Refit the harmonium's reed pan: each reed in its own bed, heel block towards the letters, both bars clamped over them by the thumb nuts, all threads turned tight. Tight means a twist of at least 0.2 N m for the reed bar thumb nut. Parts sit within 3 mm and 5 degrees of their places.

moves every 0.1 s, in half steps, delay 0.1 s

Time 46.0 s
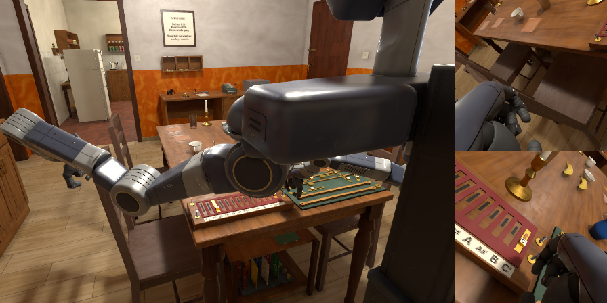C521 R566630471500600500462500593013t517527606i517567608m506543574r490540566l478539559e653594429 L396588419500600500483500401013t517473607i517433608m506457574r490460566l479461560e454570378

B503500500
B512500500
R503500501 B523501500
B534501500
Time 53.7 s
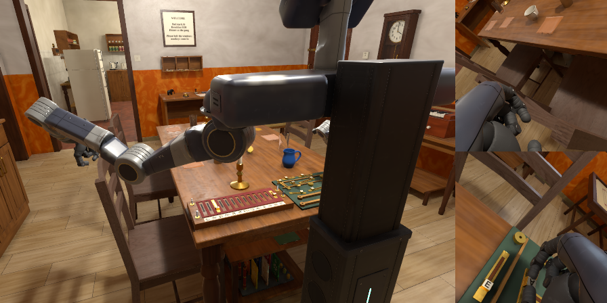C521 R640632547500600501588499547001t518534606i520556608m507544566r491540558l479540553e649591460 L383588456500600500483500401013t517473607i517433608m506457574r490460566l479461560e441570414

R437494457504420503500m500501498r499501499l500501499e531522423
R431498454502414503500e529516424
R431500454502412503500e528506432
R432500456502412503500m500501499r500501499l500501499e530494442
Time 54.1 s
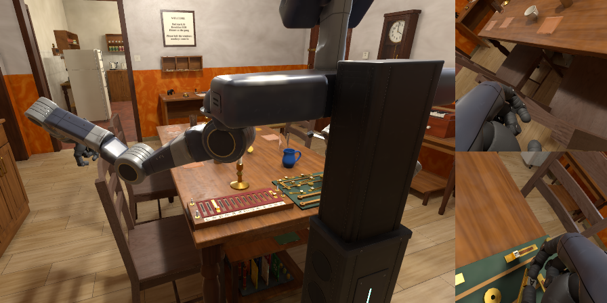C521 R625631538498600502545499590001t518534606i520556608m507544563r490541557l478541552e655594444 L383588456501600500483500401013t517473607i517433608m506457574r490460566l479461560e441570414

R432500456502412503500e533480456
R432500456501412506500e537468472
R433500457501412506500e537458493
R433500457500412504500e532454512
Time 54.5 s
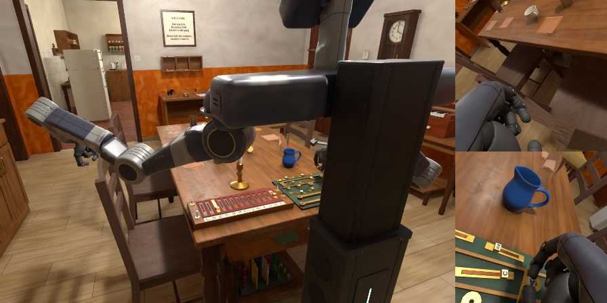C521 R610631528495600501478498598002t518534606i520556608m507545563r490542556l478542551e663588437 L383588456501600500483500401013t517473607i517433608m506457574r490460566l479461560e441570414

R434500456498412505500e522460527
R434498459498412505500
R432498460498412505500
R431500458496412505500
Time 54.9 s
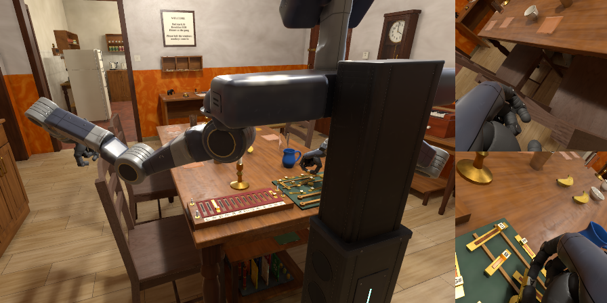C521 R594631518493600497422497562002t518534606i520556608m507545563r490542556l478542551e665581445 L383588456500600500483500401013t517473607i517433608m506457574r490460566l479461560e441570415

R431500458496412505500
R431498458497412504500e459488587
R430498457497412502500e449484593
R430498457497412502500e434484596
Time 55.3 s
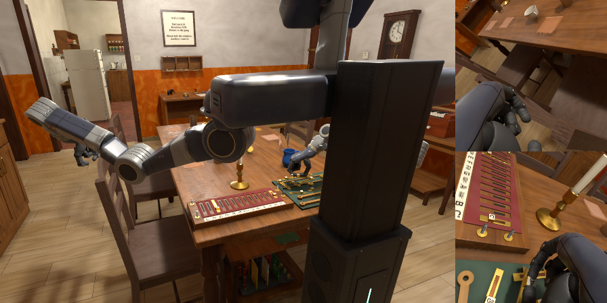C521 R578631508496599490400496498002t518534606i520556608m507545563r490542556l478542551e657579463 L383588456500600500483500401013t517473607i517433608m506457574r490460566l479461560e441570415

R430498457497412502500e420484595
R429498455497412499500e405482589
R429500455497414499500e393480583
R429500455497414499500e381476573
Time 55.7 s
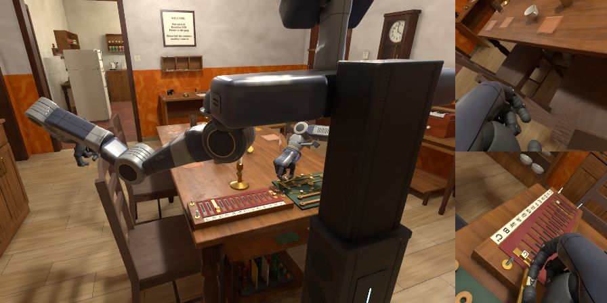C521 R563631499504599487424495435002t518534606i520556608m507545563r490542556l478542551e637575483 L383588456500600500483500401013t517473607i517433608m506457574r490460566l479461560e441570414

R429498455496412497500
R429498455496412497500
R431500454499414498500e354478526
R436504455498420497500e356476509
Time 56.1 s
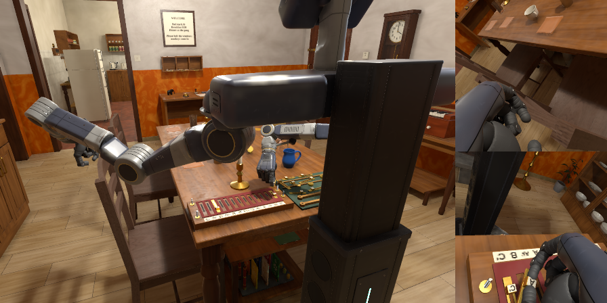C521 R547631489514599490481493402002t518534606i520556608m507545563r490542556l478542551e606570493 L383588456500600500483500401013t517473607i517433608m506457574r490460566l479461560e441570414

R444510460498430492500e363482492
R458522471499448489500
R477532483497468486500
R491532491498486488500
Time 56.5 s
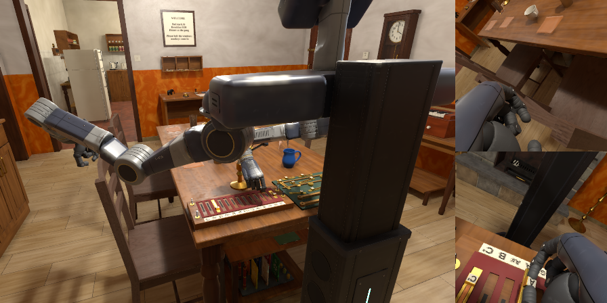C521 R536634482522597496525491404002t518534606i520556608m507545563r490542556l478542551e585568490 L383588456500600500483500401013t517473607i517433608m506457574r490460566l479461560e441570414

R498522497500496491500t502508496i500491494r500501500
R502510499502500495500
R503502498
hold
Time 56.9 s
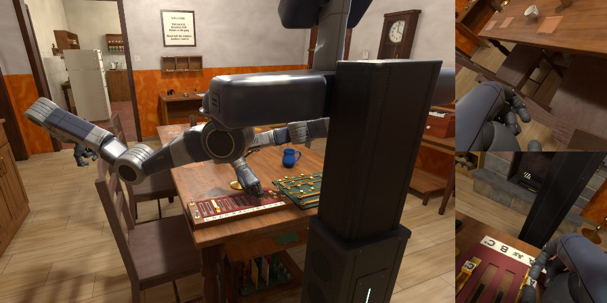C521 R535639482530595497530487406002t519534607i519556608m507545563r490543556l478542551e576570486 L383588456500600500483500401013t517473607i517433608m506457574r490460566l479461560e441570415

hold
hold
hold
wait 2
R504500500
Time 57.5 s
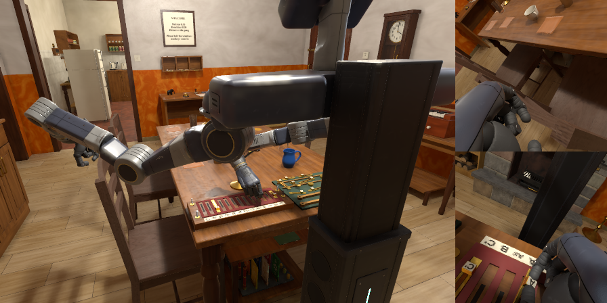C521 R535639481530595497530488406002t519534606i519556607m507545563r490543556l478542551e576570486 L383588456501600500483500401013t517473607i517433608m506457574r490460566l479461560e441570415

hold
R503498498
hold
R501498497500494500500
R503500496500482500500
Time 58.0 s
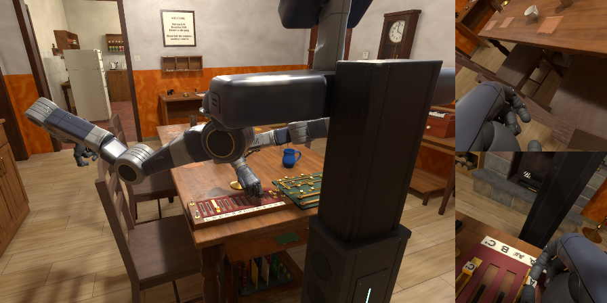C521 R535639481530595497530488406002t519534606i519556607m507545563r490543556l478542551e576570486 L383588456501600500483500401013t517473607i517433608m506457574r490460566l479461560e441570415

R503502496500482500500
R503502496
R503504498501498502500
R503506498
